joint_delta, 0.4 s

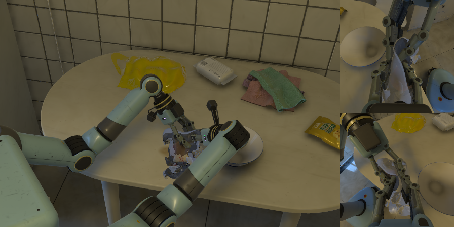R joints 69 -14 48 40 -96 125, 662 74 183, 1 74 -67, 98 -15 -14, 2. L joints 53 -1 79 40 -102 -51, 654 90 147, 26 -64 -73, -93 -37 0, 26. Torso joints 321. Camera 15 -733 1234, 41 61 -68, 83 -55 1

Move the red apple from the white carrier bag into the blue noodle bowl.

R506507501510497502501 L505515470536494461499
